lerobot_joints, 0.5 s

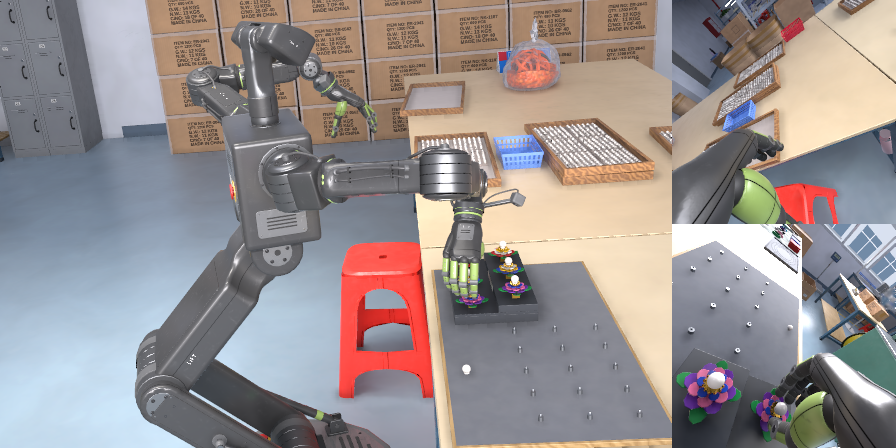R joints 100 42 -117 108 -86 105 4, 382 -277 73, 0 0 -100, -50 -87 0, 24, tips 15 27 124, 21 67 126, 4 66 125, -13 67 121, -28 68 109. L joints 60 121 -49 124 104 -57 11, 314 457 253, 0 0 -100, -100 0 0, 96, tips 15 12 123, 21 -106 124, 4 -106 125, -13 -107 122, -28 -104 102. Torso joints 346. Base. Camera -153 -1725 815, 17 92 -35, 97 -21 -9
{"right_j1.pos": 100.4, "right_j2.pos": 41.7, "right_j3.pos": -117.2, "right_j4.pos": 108.3, "right_j5.pos": -85.9, "right_j6.pos": 105.5, "right_j7.pos": 4.1, "right_grip.pos": 25, "right_thumb_x.pos": 14.7, "right_thumb_y.pos": 27.5, "right_thumb_z.pos": 124.1, "right_index_x.pos": 21.5, "right_index_y.pos": 66.7, "right_index_z.pos": 125.5, "right_middle_x.pos": 4.3, "right_middle_y.pos": 66.0, "right_middle_z.pos": 124.9, "right_ring_x.pos": -12.6, "right_ring_y.pos": 66.9, "right_ring_z.pos": 121.5, "right_little_x.pos": -27.9, "right_little_y.pos": 68.5, "right_little_z.pos": 109.4, "left_j1.pos": 59.7, "left_j2.pos": 120.6, "left_j3.pos": -48.7, "left_j4.pos": 123.9, "left_j5.pos": 103.7, "left_j6.pos": -56.9, "left_j7.pos": 11.2, "left_grip.pos": 100, "left_thumb_x.pos": 15.0, "left_thumb_y.pos": 12.0, "left_thumb_z.pos": 123.1, "left_index_x.pos": 21.1, "left_index_y.pos": -105.6, "left_index_z.pos": 124.2, "left_middle_x.pos": 4.0, "left_middle_y.pos": -106.2, "left_middle_z.pos": 125.3, "left_ring_x.pos": -12.6, "left_ring_y.pos": -106.9, "left_ring_z.pos": 121.5, "left_little_x.pos": -28.2, "left_little_y.pos": -104.4, "left_little_z.pos": 102.2, "t1.pos": 346.1, "forward.pos": 0.0, "left.pos": 0.0, "turn_left.pos": 0.0}

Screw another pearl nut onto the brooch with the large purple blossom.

{"right_j1.pos": 108.3, "right_j2.pos": 48.9, "right_j3.pos": -127.2, "right_j4.pos": 131.7, "right_j5.pos": -119.1, "right_j6.pos": 94.9, "right_j7.pos": -35.3, "right_grip.pos": 25, "right_thumb_x.pos": 14.8, "right_thumb_y.pos": 27.8, "right_thumb_z.pos": 124.1, "right_index_x.pos": 21.4, "right_index_y.pos": 66.8, "right_index_z.pos": 125.5, "right_middle_x.pos": 4.3, "right_middle_y.pos": 66.7, "right_middle_z.pos": 124.9, "right_ring_x.pos": -12.5, "right_ring_y.pos": 67.0, "right_ring_z.pos": 121.5, "right_little_x.pos": -27.9, "right_little_y.pos": 68.6, "right_little_z.pos": 109.4, "left_j1.pos": 59.7, "left_j2.pos": 120.6, "left_j3.pos": -48.5, "left_j4.pos": 123.8, "left_j5.pos": 103.9, "left_j6.pos": -57.2, "left_j7.pos": 11.2, "left_grip.pos": 100, "left_thumb_x.pos": 15.0, "left_thumb_y.pos": 12.0, "left_thumb_z.pos": 123.1, "left_index_x.pos": 21.1, "left_index_y.pos": -105.6, "left_index_z.pos": 124.2, "left_middle_x.pos": 4.0, "left_middle_y.pos": -106.2, "left_middle_z.pos": 125.3, "left_ring_x.pos": -12.6, "left_ring_y.pos": -106.9, "left_ring_z.pos": 121.5, "left_little_x.pos": -28.2, "left_little_y.pos": -104.4, "left_little_z.pos": 102.2, "t1.pos": 344.6, "forward.pos": -0.1, "left.pos": -0.1, "turn_left.pos": 0.0}
